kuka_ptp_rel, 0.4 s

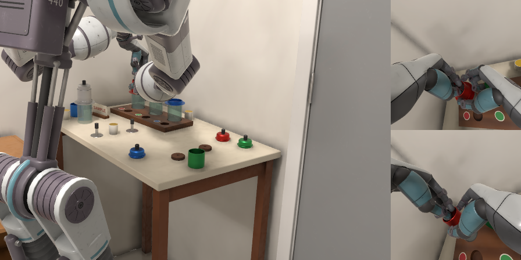R joints 66 -17 -74 34 -32 -20 163, 856 433 115, 32 87 -37, 94 -35 -1, 31, tips 22 21 154, 23 88 155, 9 56 79. L joints 53 36 -21 75 33 -70 12, 851 440 157, -1 2 -100, -100 -8 1, 1, tips 21 -48 153, 34 -69 155, 9 -70 154. Torso joints 542. Base. Camera -803 -813 581, 82 48 -30, 51 -86 4

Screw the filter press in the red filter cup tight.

R: PTP_REL {A1 -0.01, A2 0.03, A3 -0.02, A4 0.10, A5 0.06, A6 -0.07, A7 -0.06}
R: GRIP(15.7)
L: PTP_REL {A1 7.01, A2 0.21, A3 -1.58, A4 -14.18, A5 26.28, A6 -3.22, A7 -46.45}
L: GRIP(0.0)
